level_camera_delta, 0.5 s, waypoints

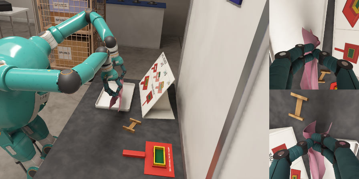R -68 615 1018, 29 96 -3, -95 29 10, 0, tips 0 -9 144, 12 3 145, -12 3 145. L -51 616 1212, 28 96 -3, 95 -28 -10, 0, tips 0 5 143, 12 -8 145, -12 -7 145. Base. Camera 773, 3 50 87, 100 -6 0

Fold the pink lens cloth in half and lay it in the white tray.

R542503600500500491500t500520489i500487493m500484492 L543502601499500491500t500491496i500507497m500509496 B500500500
